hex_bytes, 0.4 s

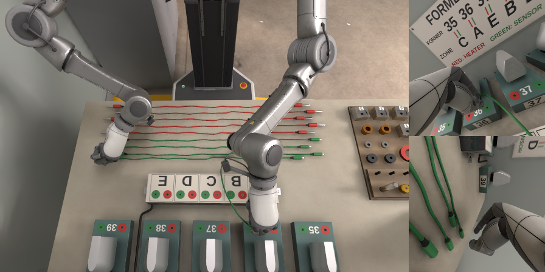R -380 795 288, -82 57 1, -1 0 -100, 8, tips 16 33 134, 17 68 136, 7 47 80, -11 43 71. L 106 749 60, -3 98 -20, -12 20 97, 0, tips 17 -42 134, 18 -60 135, 7 -48 70, -11 -45 62. Base. Camera 844, -3 92 40, 100 4 0

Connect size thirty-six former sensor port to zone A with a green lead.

800800800800800800EC88008008008008008008008008008008008007F37E97E57C59E751AFFF800800800800800800800800800800800800800800800
